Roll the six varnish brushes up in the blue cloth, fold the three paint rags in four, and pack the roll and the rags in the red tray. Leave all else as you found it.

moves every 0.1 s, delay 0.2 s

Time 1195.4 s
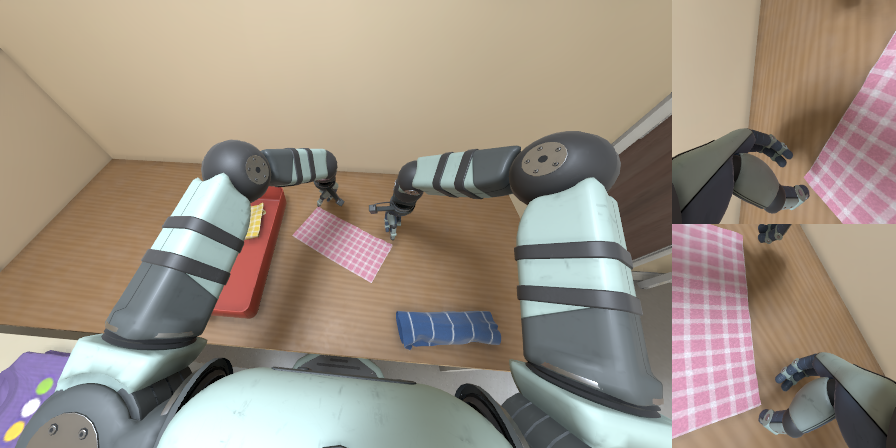C555 R544646343506588454502546589035t512516605i520563605m505563605r492534556e565544297 L490646375461592493450473418034t513484605i520437605m505437605r492466556e464554309 E505555

R489484502504487505500 L500484482504483495500
R487484501504487505500 L500484480504483495500
R486485502504487505500 L500486478504483495500
R486488502504487505500 L500489478504483495500
R487492502504487506500 L501492479504484495500
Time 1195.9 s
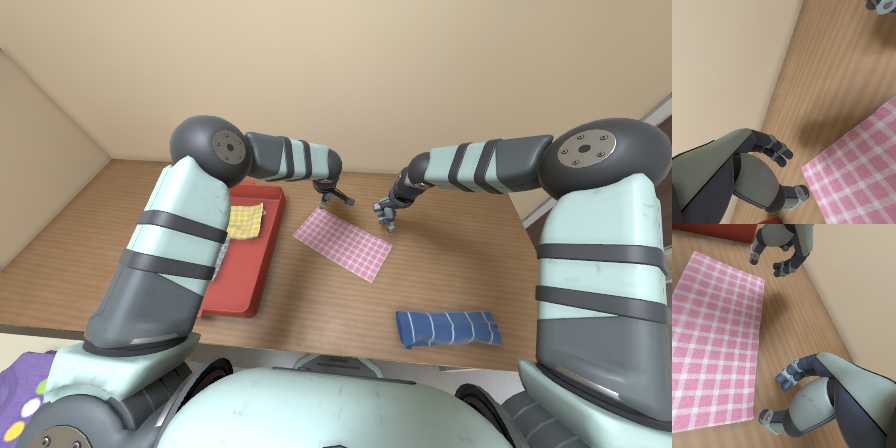C555 R538638345507593463476538589035t512516605i520563605m505563605r492534556e569538294 L491637367472596491476485404034t513484605i520437605m505437605r492466556e461544307 E505555

R488496503504487506500 L501496480504484495500
R488498503504487505500 L502498481504483495500
R488499503504488505500 L502500482504483495500
R488500503504488505500 L502500482504484495500
R489500503503488505500 L502500481504485495500
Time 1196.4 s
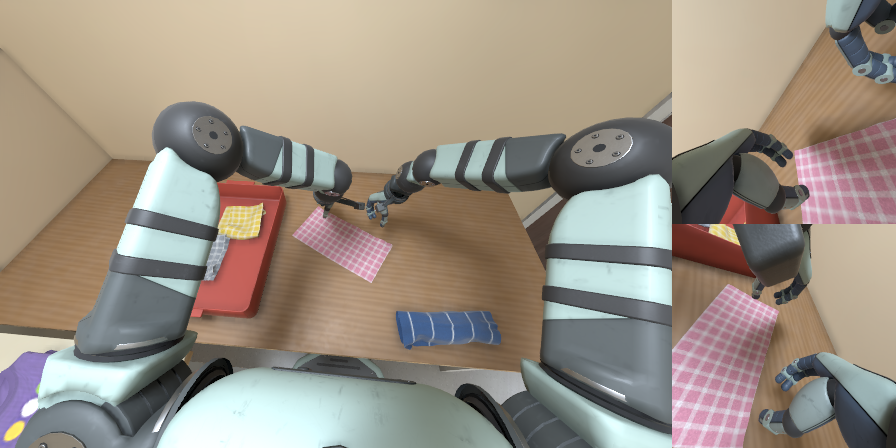C555 R531635347506596472451528583035t512516605i520563605m505563605r492534556e571538293 L492635356485599492507493400034t513484605i520437605m505437605r492466556e460539305 E505555

R489500503503488505500 L502501481504485495500
R489501504504488504500 L502501481503485495500
R489502504504489504500 L503502481503485495500
R488503503503489505500 L502503482504485496500
R489503503503489505500 L502504482504486496500
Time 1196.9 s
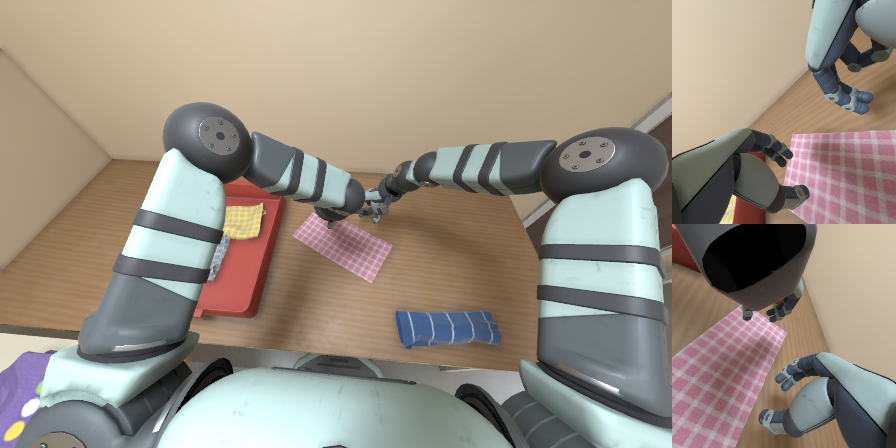C555 R525636350503598479431517571035t512516605i520563605m505563605r492534556e572541295 L494635346496600497535498406034t513484605i520437605m505437605r492466556e463539304 E505555

R489503503504490504500 L503504482503486496500
R489504504504490504500 L503504483503487496500e515502496
R489505503503490504500 L503505483503488496500e516500494
R490505503503491504500 L503505483503488496500
R491506503503491503500 L502506484503488497500
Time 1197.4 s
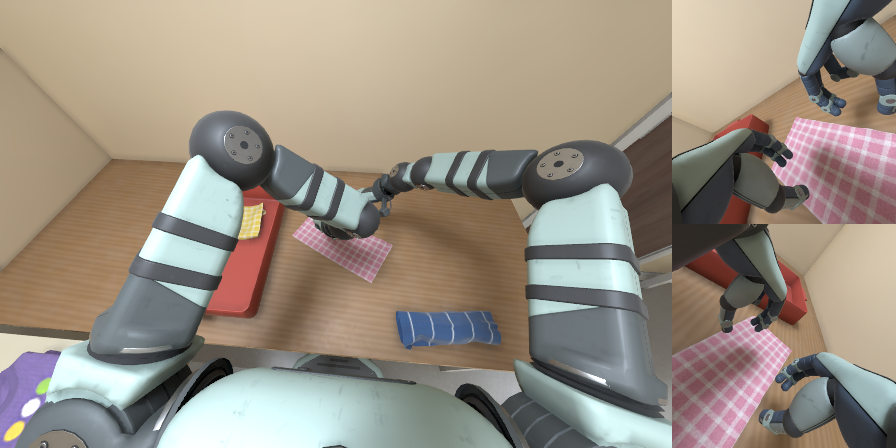C555 R519638353499599485417507556035t512516605i520563605m505563605r492534556e571546297 L496638337504600504558501418034t513484605i520437605m505437605r492466556e470541303 E505555

R491506504503491503500 L502507485503489497500
R493505502502494503500 L502505489502492497500e510504497
R496502500 L500502494
L499500498500499500500
hold
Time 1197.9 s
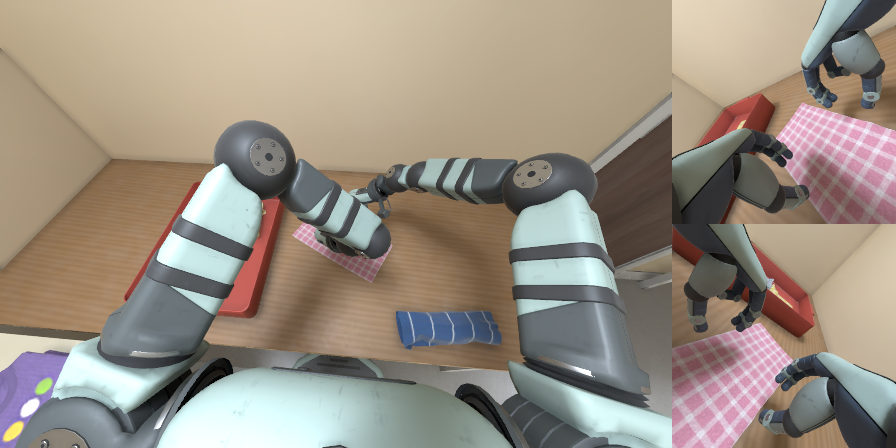C555 R514641355495599489410500544035t512516605i520563605m505563605r492534556e569553299 L497641330509599509572500430034t513484605i520437605m505437605r492466556e476543301 E505555

hold
R499506499 L499506499
R498512499500501500500 L498512498
R498515498 L498514498
R498514498500502501500 L498514499
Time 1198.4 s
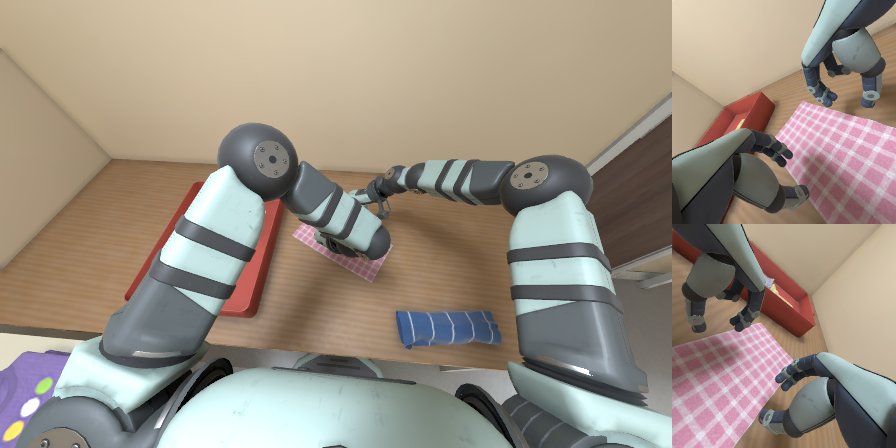C555 R514643355495599489410500544035t512516605i520563605m505563605r492534556e569554300 L497643330508599509572500431034t513484605i520437605m505437605r492466556e477543301 E505555

R498514498 L498514499
R498513499 L498513499
R499508499501501500500 L498508498
hold
hold
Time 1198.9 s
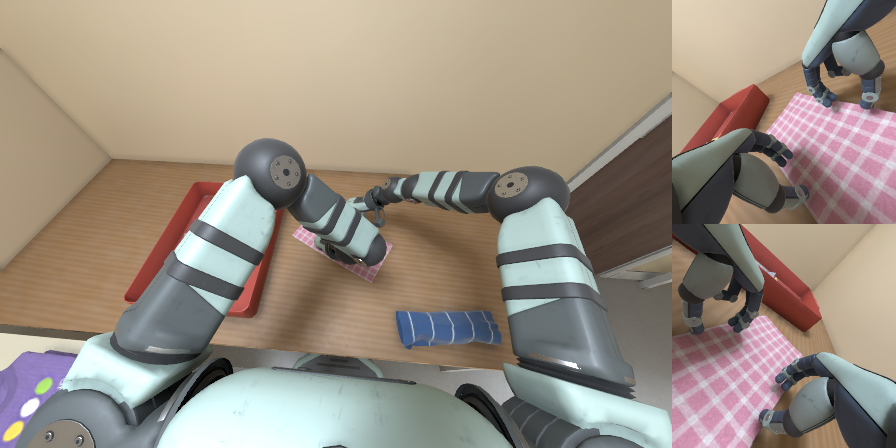C555 R513651354493599489411499546035t512516605i520563605m505563605r492534556e568559301 L496651330508599509572500431034t513484605i520437605m505437605r492466556e479549303 E505555

hold
R499502499 L500502500
R499505499 L500505500500499501500
R499506499 L499506499
R499505499 L499505499501500500500
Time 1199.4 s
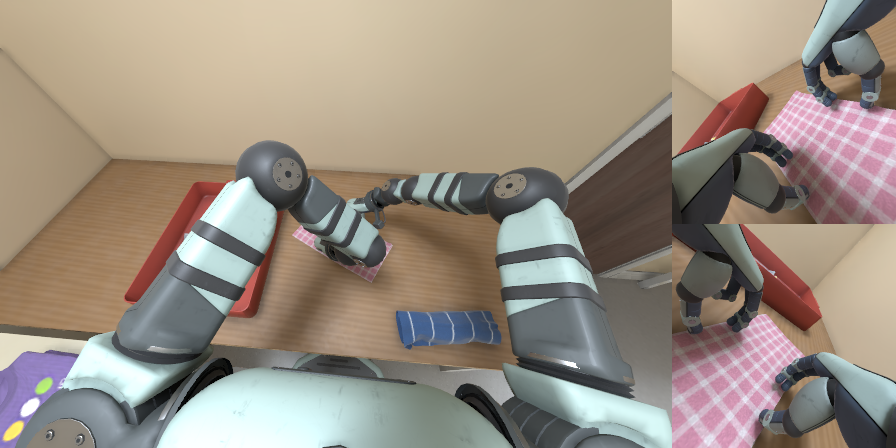C555 R513652355493599490412499547035t512516605i520563605m505563605r492534556e568560301 L496652330508599509572500431034t513484605i520437605m505437605r492466556e479550303 E505555

R499503499 L499503499
R499500499500500500500
hold
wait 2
R500501499 L500500499
R500502498 L500501499
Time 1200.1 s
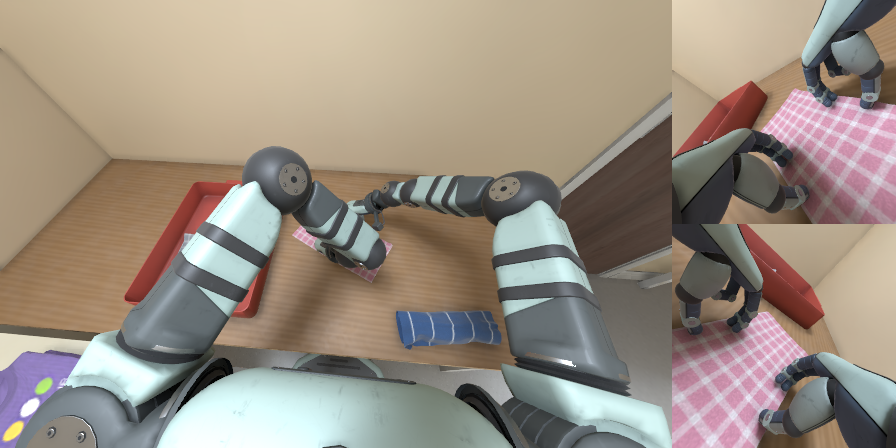C555 R513654355493599490412499547035t512516605i520563605m505563605r492534556e568562302 L496654330508599510572501431034t513484605i520437605m505437605r492466556e480552303 E505555

R499502498 L499502499
R499502499 L499502499
R499502499 L500502499
R499503498 L500502500
L499503500
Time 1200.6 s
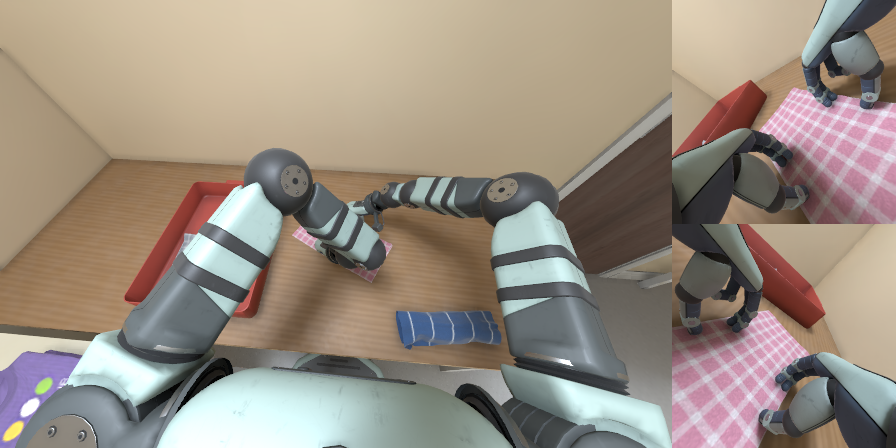C555 R513655355493599490412499547035t512515605i520563605m506562605r492534556e568563302 L496655330508599510572501431034t513484605i520437605m505437605r492466556e480553303 E505555

hold
Rt501501500 Lm500500501
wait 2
Rm500501501 L500503499
Lm500499501
L500502499
R499502498499500500500t501502500
Rm499502501
Lm500499501
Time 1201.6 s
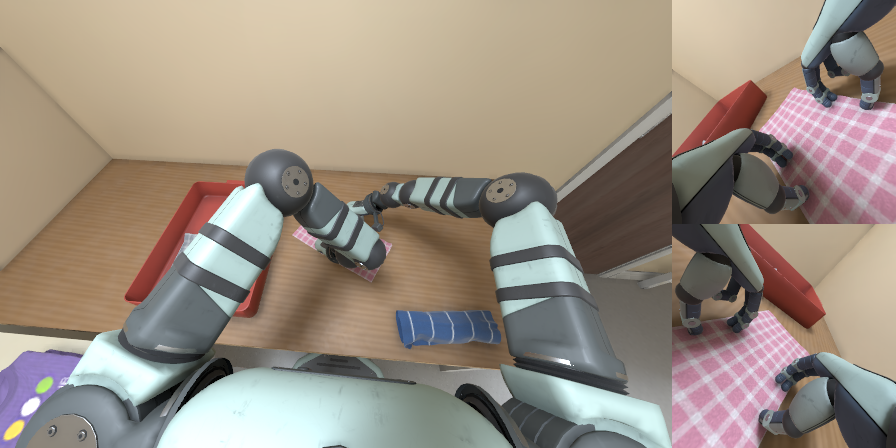C555 R513655355493599490412499547035t512515605i520563605m505562605r492534556e567563302 L496655331507599510572502431034t512484605i520437605m505438605r492466556e481554303 E505555

Lt501499500
R500503499
hold
Rt501500500m500502500
Rm501502500 Lm500499501
R500502499
Lm500498501
Rm500502501
R499502498
Rt500499500
hold
Rt499499500
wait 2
L499502499500500500500
R499503499 Lm501498500
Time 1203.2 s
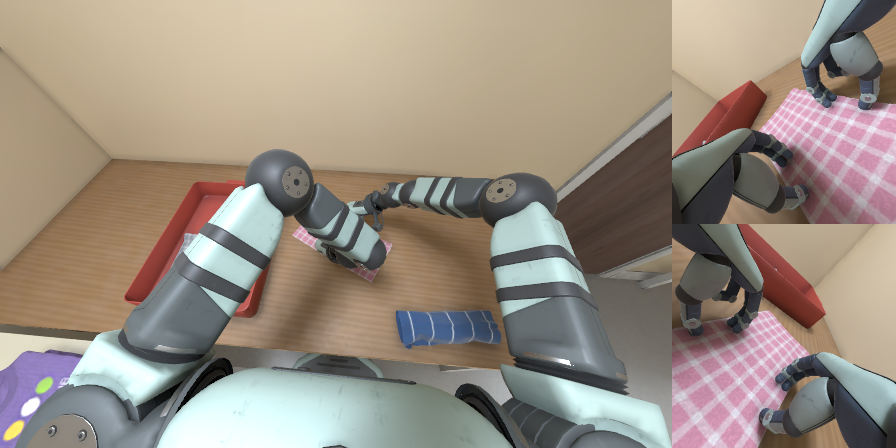C555 R513655355493599490412499547034t513516604i520563605m505563605r492534556e567563302 L496655331507599510572502431034t513484605i520437605m505438605r492466556e481554303 E505555

Lt500500499
hold
Rt499499500 L499502500t500501500
hold
R500503498 Lm500498501
hold
Lm499499501
Rt500503500i500497500m500497500 Lt500498500i500503500m499502501
Rt500504500i500496500m500496500 Lt500496500i500505500m500504500
Rt500504500i500496500m500495500 Li500505500m500505500
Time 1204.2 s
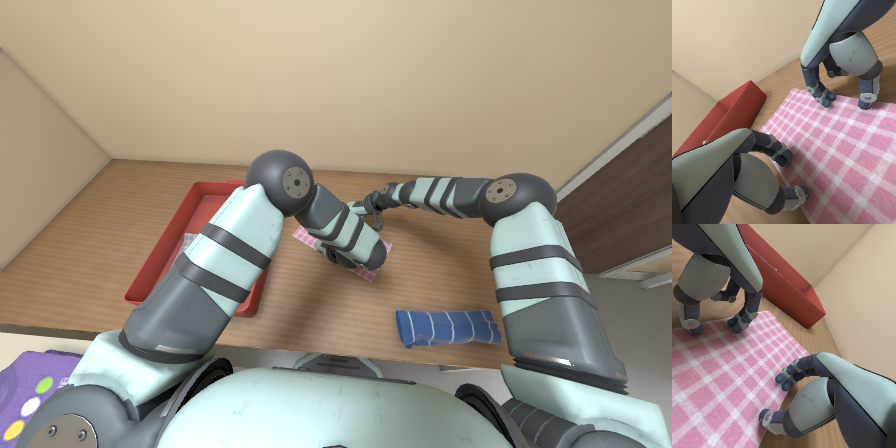C555 R513655355493599490412499547034t513516604i520563605m505562605r492534556e567563302 L496655331507599510572502431034t513484604i520437605m505437605r492466556e481554303 E505555

Rt500504500i500496500m500496500 L500503499t500496500i500505500m500505500
R500502499t500504500i500496500m500496500 Lt500496500i500505500m500504500
Rt500504500i500496500m500496500 L499502499i500505500m500504500
Rt500504500i500496500m500496500 L499502499t500496500i500505500m500504500
R500503498t500505500i500496500m500496500 Lt500496500i500505500m500504500
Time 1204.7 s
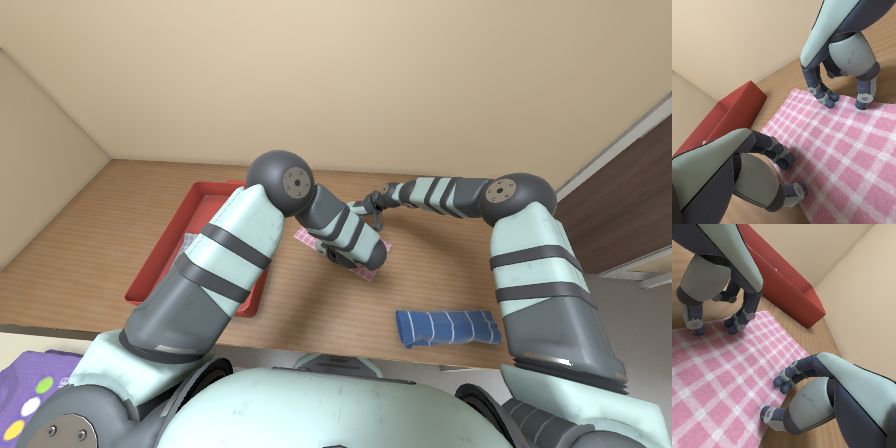C555 R513655355493599490412499547025t513519604i520556605m505557605r492534556e567563303 L496655331507599510572502431024t513480604i520445605m505443605r492466556e481554303 E505555

R500503498i500496500m500496500 Lt500496500i500505500m500504501
Rt500505500i500496500m500496500 Lt500495500i500505500m500504501
Rt499505500i500495500m500496500 Li500506500m500504500
Rt499506500i500495500m500496500 Lt499495500i500506500m500505500
Rt499506499i500495500m500495500 L500503499t499495500i500506499m500505500
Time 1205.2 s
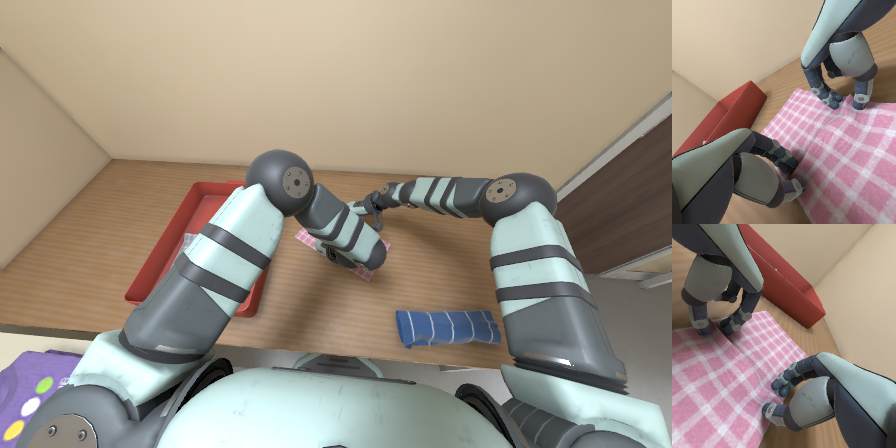C555 R513655355493599490412499547016t513523605i520550605m506552605r492534556e567563302 L496655331507599510572502431013t513476604i520452606m506449605r492466556e481554303 E505555

R500502499t500507499i500495500m500495500 Lt499495500i500506499
Rt500507500i500495500m500495500 Lt500494500i500505499m500505501
R500503499t500505500i500495499m500495500 Lt500494500i499504499m500505500
R500503499500500499500t500506500i500494499m500495500 L499503498t500498499m500503500
Rt500503499m499494500 L499503498t501488497i498506498m499505498r500500499
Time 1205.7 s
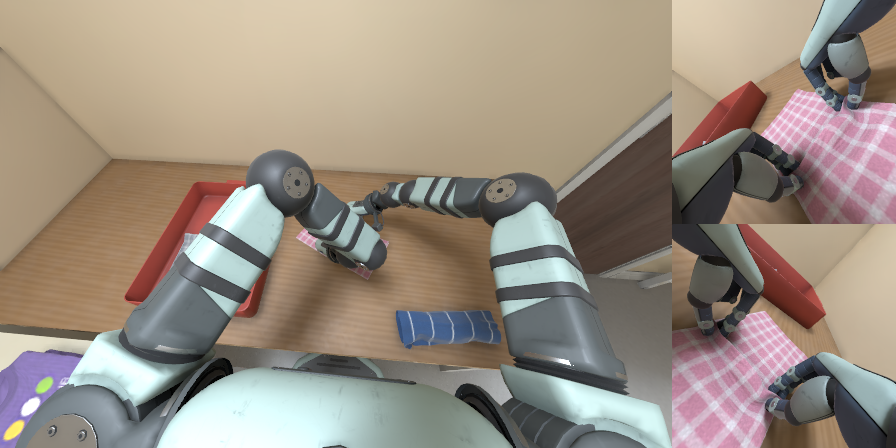C555 R513655355493599490411499547004t513529605i520544606m506547605r492534556e567563302 L497655331507599511572502431003t513472605i521459605m506454606r492466556e481554303 E505555

Ri499496499m499494500 Lt501480493i496509496m499508496r500500497
Rt500509497i498498499m499497498 Lt502475490i495511495m498511494
R501503499t501518495i497495498m499495497r500500498 L499502499
Rt502525491i497492497m499492495 Lr500500498
Rt502527490i497491496m499490495r500500497 Lr500500498
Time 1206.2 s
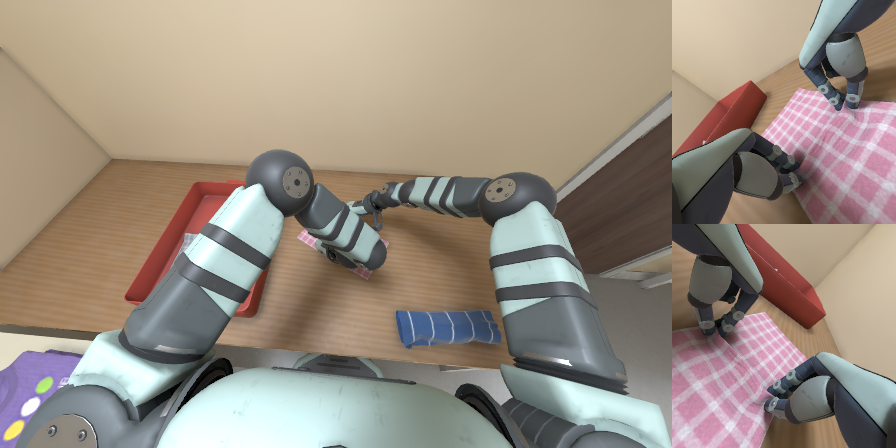C555 R513654355493599490411499546001t513528606i520540605m505543605r492534555e567563302 L497655331507599510572502431000t513470605i522460605m504458604r492466553e481554303 E505555

L499502499m502506497r500500498
Rr500500498 Lr500500498
Rm502491495r500500498 Lr500500498
Rr500500498 L499503499r500500498
Rr500500498 Lt501477491r500499498
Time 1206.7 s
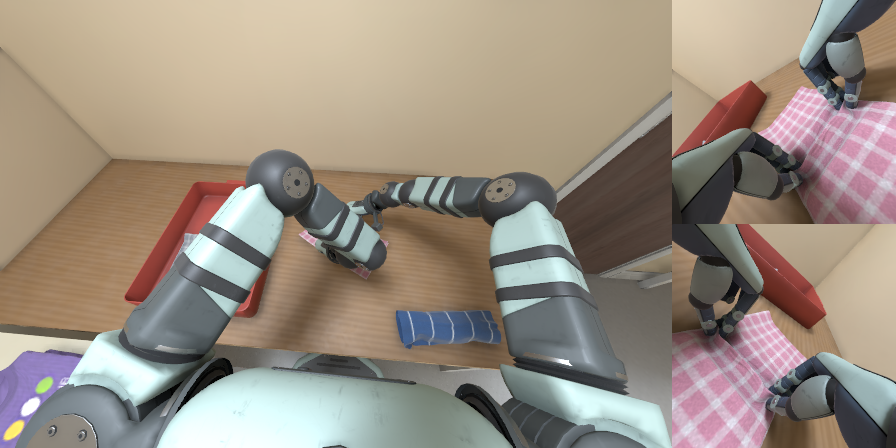C555 R513654355494599490411499546000t512530606i519543606m502542605r492534552e567563303 L497655331507599510572502431000t514470605i522460605m506459604r492466550e481554303 E505555

Rr500500498
Rr500500498 L499502499r500499499
Rr500501498 Lm498507496r500499499
hold
hold
Rr500501499 Lr500499499
L499503499
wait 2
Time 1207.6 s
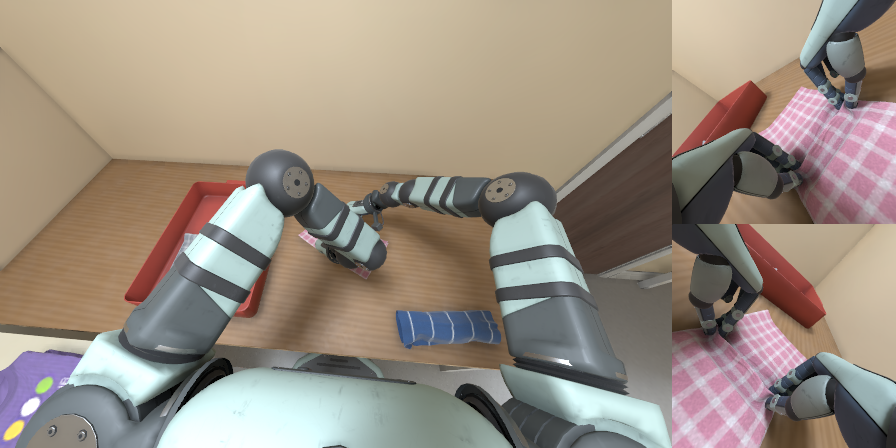C555 R513654355494599490411499546000t513531606i519543606m505543605r492536547e567563302 L497655331507599510572502431000t514469605i522460605m505459604r492464547e481554303 E505555

L499502499
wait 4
R500501498 L499501499
R500499498 L499498499
R499496499 L499495499
R499493499i497488495 L499493499
R499490499 L499490499
R500488499 L499489498
R500488498 L499488499
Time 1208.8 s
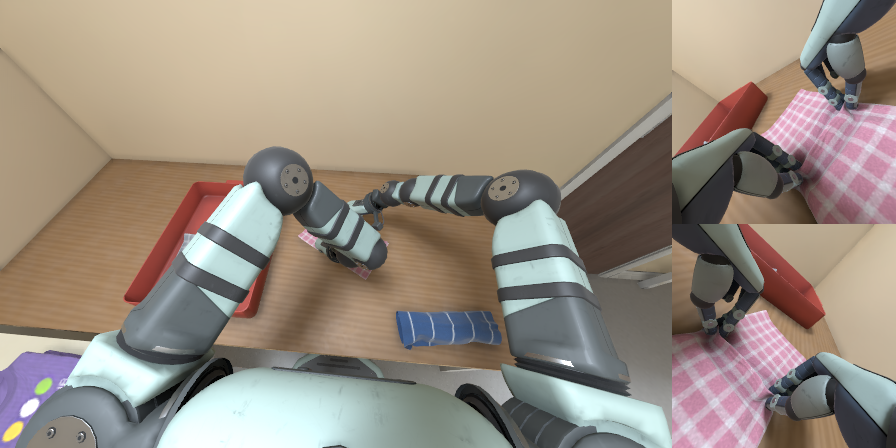C555 R513653354494599489411500546000t513531606i518543606m505542605r492536547e567561301 L497653330507599510572502431000t514469605i522460605m505459604r492464547e481552302 E505555

R499487499 L499487499
R499486499 L499486499
R499486499 L499486499
R500487499 L499486499
R500488499 L500487499
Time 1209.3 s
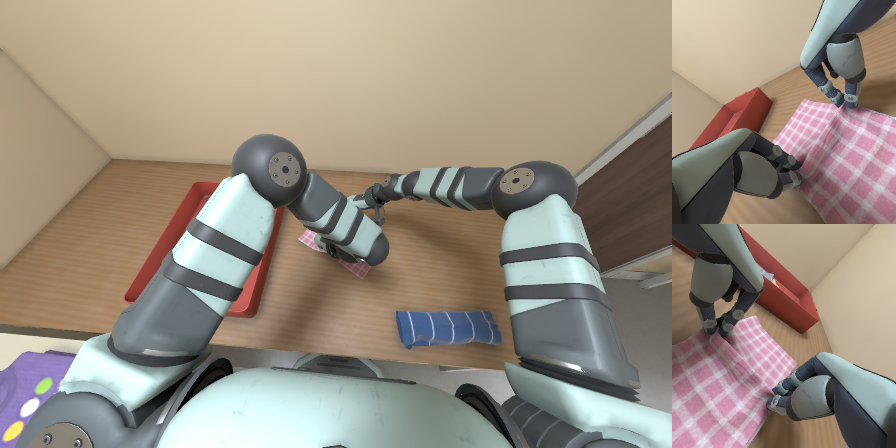C555 R513646354494599489412499547000t512531606i515544606m505542605r492536547e568556301 L496646330507599510572502431000t514469605i522460605m505459604r492464547e479547301 E505555

R499492499 L500493499
L499498499
hold
hold
R500495499 L499495499
R500490499 L499490499
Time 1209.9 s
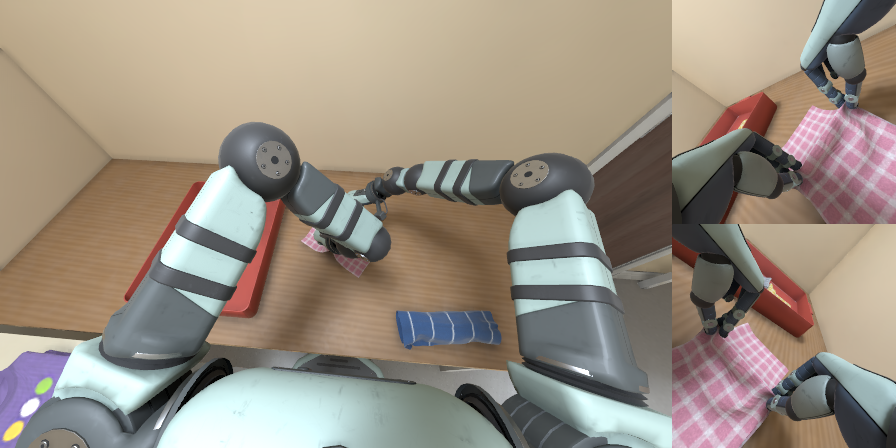C555 R513642354494599489412499547000t512531606i515544606m505542605r492536547e569553300 L496642330507599510572502431000t514469605i522460605m505459604r492464547e478543301 E505555

R500488499500499500500 L499488498
R500488498 L499488498e499489495
R500486499 L499487499e500487493
R500485499 L500486499e499486493
R499485499500499499500 L500485499499500499500e496487495
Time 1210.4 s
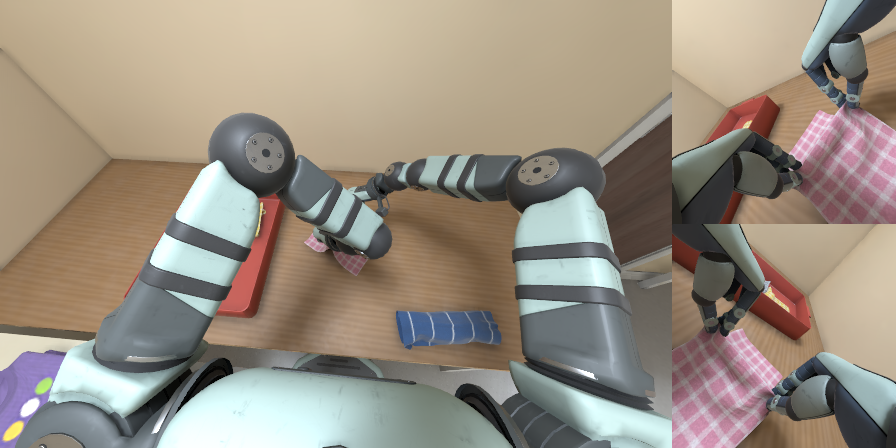C555 R513637354494599489411499546000t512531606i515544606m505542605r492536547e569550299 L496637330507599510572502431000t514469605i522460605m505459604r492464547e477539299 E505555

R499484499 L499484499
R499483499500499500500 L498484499
R499482499500499500500 L499483499
R499481499 L500481499
R500481499 L499480498
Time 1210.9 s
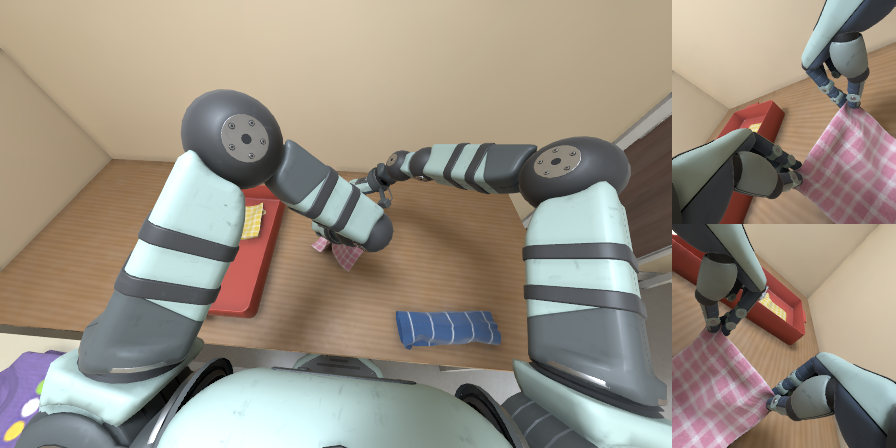C555 R513629354494599489411500545000t512531606i515544606m505542605r492536547e570545297 L496629330508599509572501431000t514469605i522460605m505459604r492464547e475532296 E505555

R499479497500503500500 L497479498500503499500e484490498
R498477496500506500500 L494478499500507499500e479489499
R497476494500507500500 L491476499500508500500e478485495
R497475492500508500500 L489475498500508500500
R497477491500509499500 L488478497500509500500
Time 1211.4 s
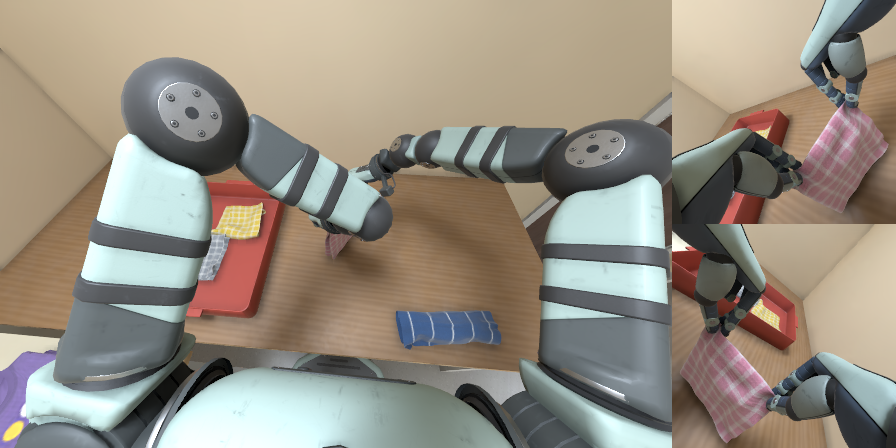C555 R513618354494599489412500548000t512531606i515544606m505542605r492536547e570537293 L495618330509599509569500428000t514469605i522460605m505459604r492464547e468525293 E505555

R496480490500510499500 L488480497500510500500
R496483487500512499500 L487483496500512499500
R496485484499514498500 L487485494499515497500
R495486481499515497500e498483487 L486486493499515497500
R494486479499515497500 L485486492499515497500
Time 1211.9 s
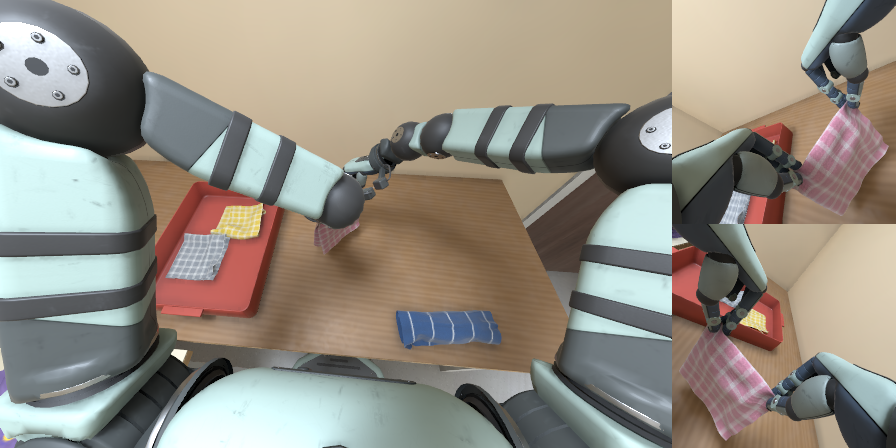C555 R511607349493599491423501564000t512531606i515544606m505542605r492536547e572527286 L489607329511599507554500416000t514469605i522460605m505459604r492464547e453516288 E505555

R494487476499515497500 L485488490499515497500
R494489475499515497500 L486489490500515498500
R495491475499515497500 L487491491500515498500
R495493476499515497500 L489492491499515497500
R495494477498515497500 L491494492499515497500
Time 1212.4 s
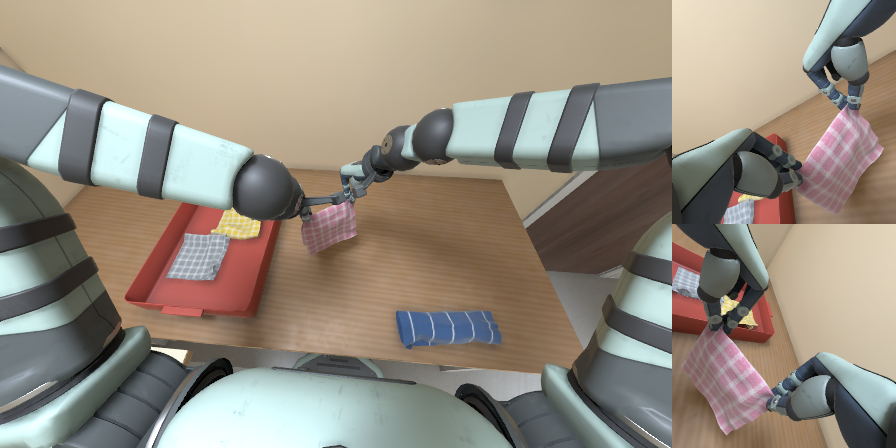C555 R509600338496599490444505583000t512531606i515544606m505542605r492536547e570517278 L482600325517598501528496404000t514469605i522460605m505459604r492464547e430513283 E505555

R495495479498515497500 L492496493498514498500
R496497480498514497500 L493496494498514498500
R496497480498514497500 L494496494498514497500
R495497480497513498500 L495497495497514497500e472521496
R495497481497513498500 L495498495497514498500e476520497
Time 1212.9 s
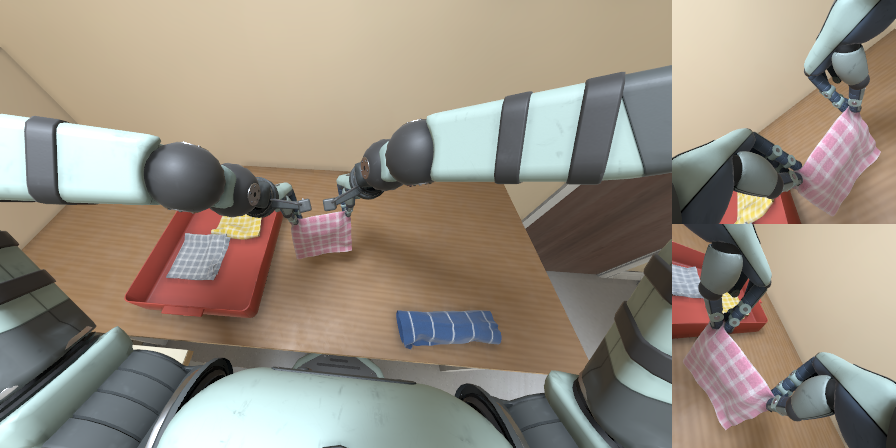C555 R506597326498599489470510595000t511531606i515543606m505542605r492536547e562509270 L477597321521597493500493400000t514469605i522460605m505459604r492464547e410520277 E505555

R496498482497513498500m499491495 L496497495497513498500
R496498482497513497500 L496497495498512498500
R496498482497512497500 L497498495498512498500
R495498483497512498500 L497498496497512498500
R496498484498511498500 L498498496497512498500
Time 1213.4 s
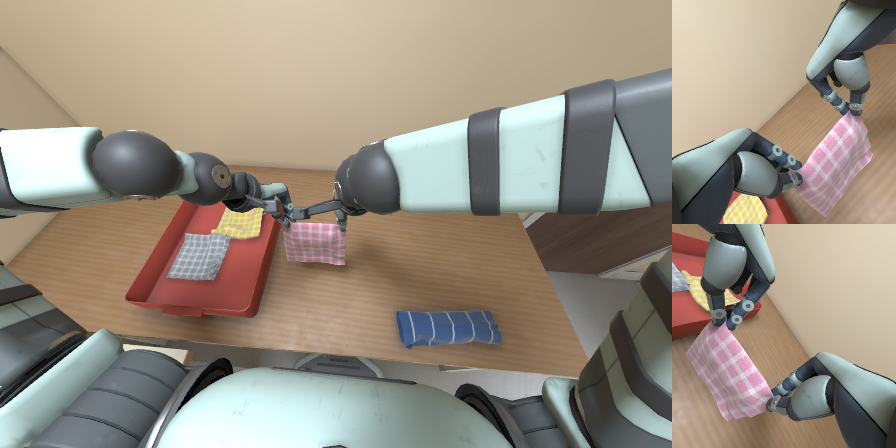C555 R503596316499599484496516599000t511531606i515543606m507542605r492536547e552505264 L474596319523596482474488404000t514469605i522460605m505459604r492464547e397529274 E505555

R496499484498511498500 L499499496498511498500
R496499484498511498500e491502502 L499499497498510498500
R496499485498510498500e495505508 L500499497498510498500
R497500486497509498500 L500499497498510498500
R497500488498509498500 L500499497498509499500
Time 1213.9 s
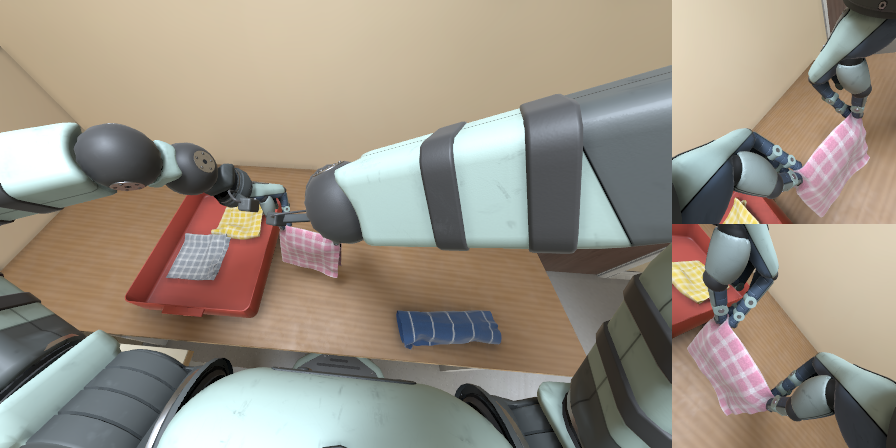C555 R501595308499598480518520596000t511531606i515543606m507542605r492536547e546504262 L473595317522594473454485413000t514469605i522460605m505459604r492464547e392535273 E505555

R498499492 L500499498499505499500
L501500498500502500500
hold
L502499499
hold
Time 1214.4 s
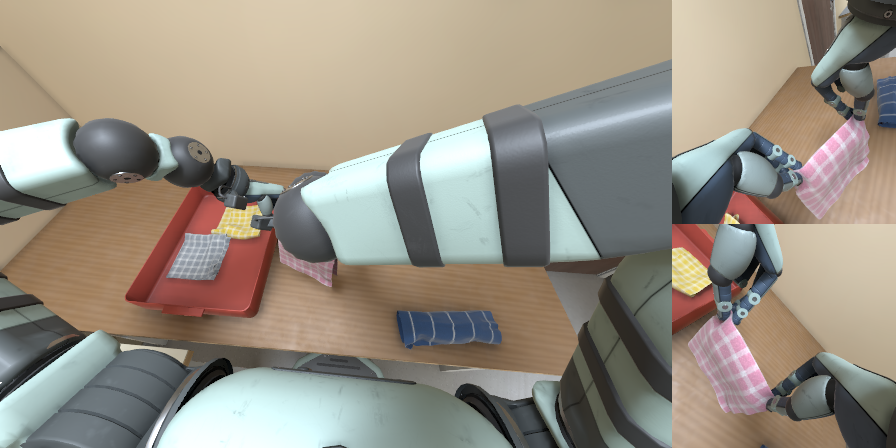C555 R499595303499597478530522593000t511531606i515543606m507542605r492536547e543505262 L473595316520592468443485420000t514469605i522460605m505459604r492464547e392537273 E505555

hold
hold
L502499498
R502499499500501501500
hold
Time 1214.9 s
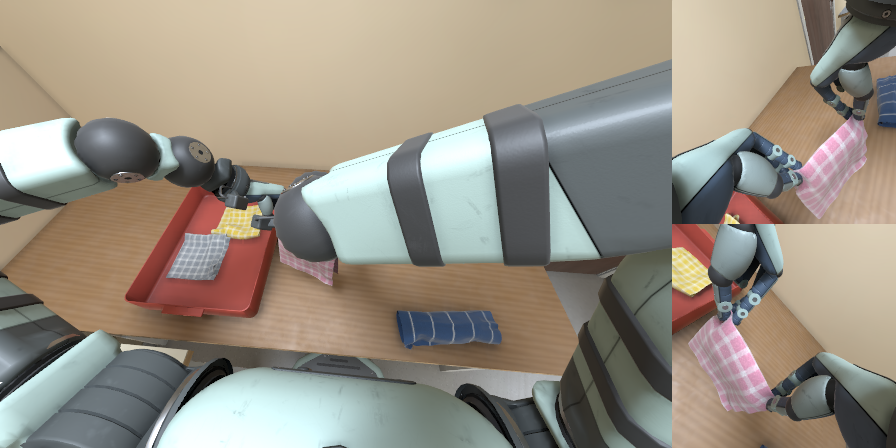C555 R499595303499597478529522593000t511531606i515543606m507542605r492536547e542505262 L473595316520592468443484420000t514469605i522460605m505459604r492464547e392536273 E505555

R501500499500500500500
hold
hold
B500501503
L501499499 B500506513
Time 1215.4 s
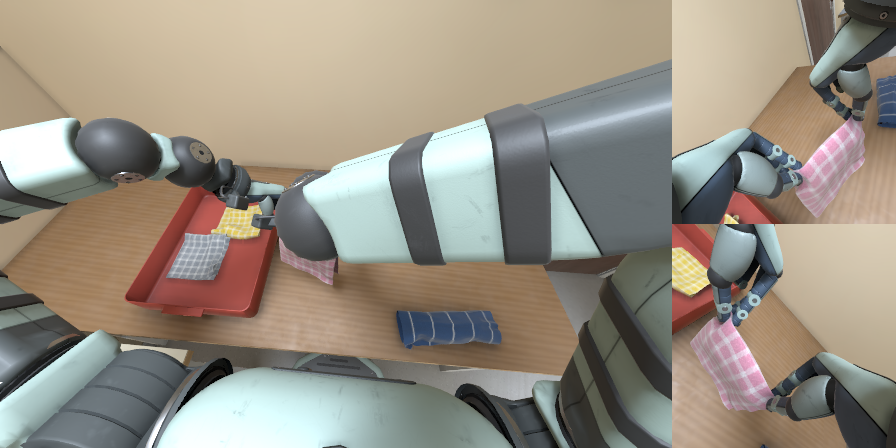C555 R499595303499597477530522593000t511531606i515543606m507542605r492536547e542505262 L473595316520593468443484420000t514469605i522460605m505459604r492464547e392536273 E505555

B501514528
B501523543
B501529556
B501533564
B501534567
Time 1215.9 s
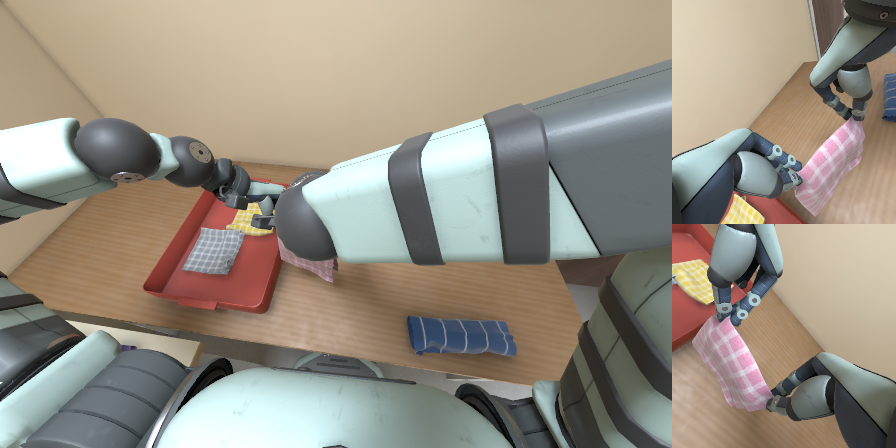C555 R498595303498597477530522593000t511531606i515543606m507542605r492536547e540505262 L472595316519593468443484420000t514469605i522460605m505459604r492464547e390536273 E505555

B501533565
Ri501488495 B501530559
B501525549
B500518536
B500510521
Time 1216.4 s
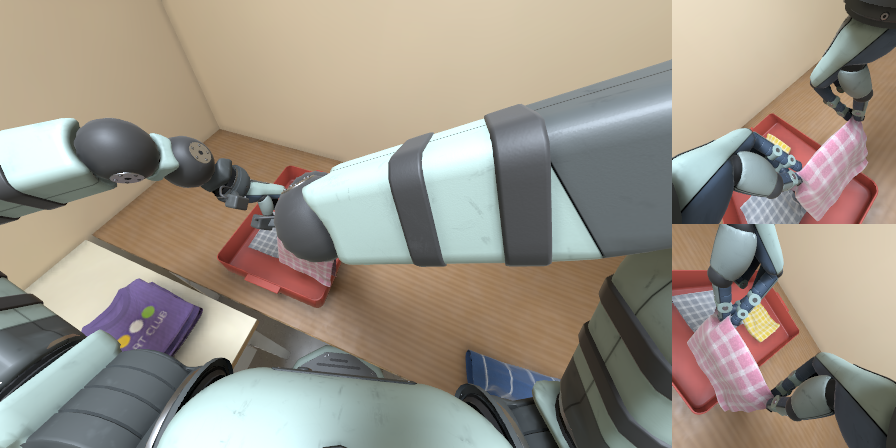C555 R499595303499597477530522593000t511531606i515543605m507542605r492536547e544505262 L473595316520592468443485420000t514469605i522460605m505459604r492464547e393536273 E505555

hold
hold
hold
hold
hold
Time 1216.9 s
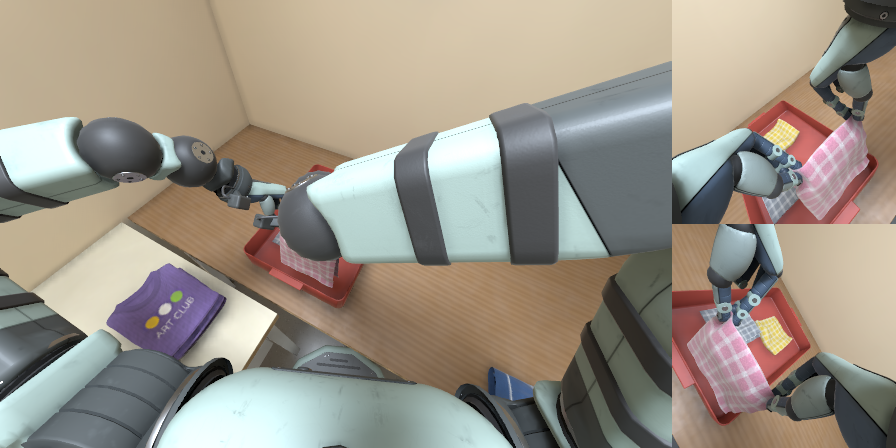C555 R500595303499597477530522593000t511531606i515543605m507542605r492536547e544505262 L474595316520593468443484420000t514469605i522460605m505459604r492464547e393536274 E505555

hold
hold
hold
hold
hold
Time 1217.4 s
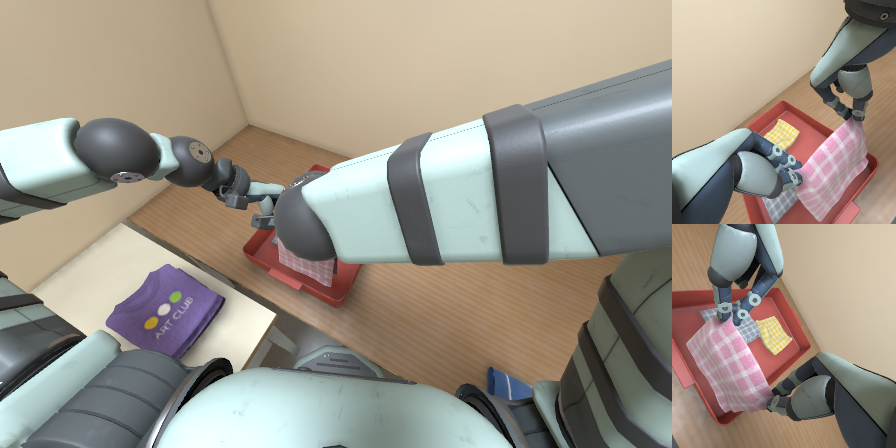C555 R499595303499597477530522593000t511531606i515543605m507542605r492536547e543505262 L473595316520592468443484420000t514469605i522460605m505459604r492464547e392536273 E505555

hold
hold
hold
hold
hold
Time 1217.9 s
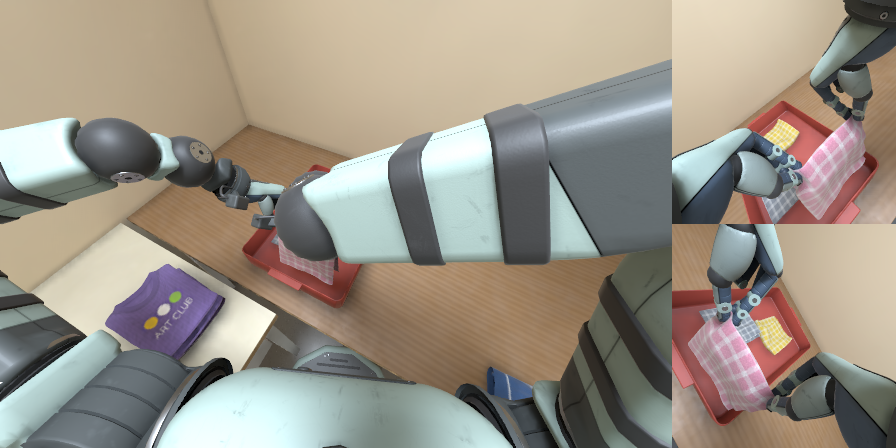C555 R499595303499597477530522593000t511531606i515543605m507542605r492536547e543505262 L473595316520592468443484420000t514469605i522460605m505459604r492464547e392536273 E505555

hold
hold
hold
hold
hold
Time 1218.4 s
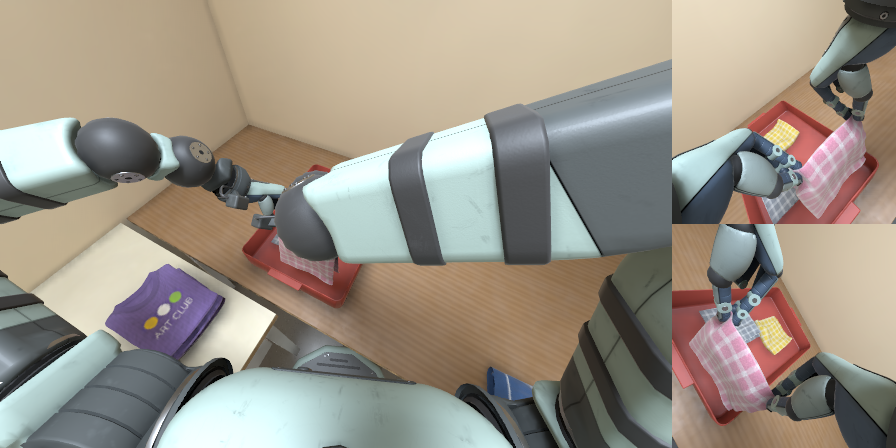C555 R499595303499597477530522593000t511531606i515543605m507542605r492536547e543505262 L473595316520593468443484420000t514469605i522460605m505459604r492464547e392536273 E505555

hold
hold
hold
hold
hold
